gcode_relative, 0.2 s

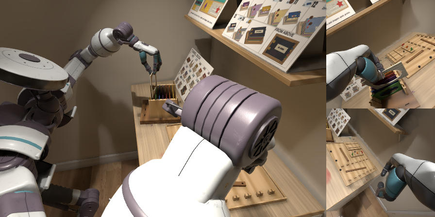R 683 -443 384, -2 5 -100, 86 51 1, 12, tips 24 35 133, 26 81 135, 9 54 93. L 595 359 297, 11 -16 -98, -97 21 -14, 0, tips 22 -46 153, 30 -64 155, 5 -65 154. Base. Camera 501 -715 746, 11 83 -54, 99 -16 -5

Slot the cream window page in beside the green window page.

T1 G91 G1 X0.2 Y-5.9 Z0.8 A-1.3 B-0.6 C-0.8 S12.3
T2 G91 G1 X-5.5 Y25.1 Z-8.8 A3.7 B-0.1 C2.9 S0.0
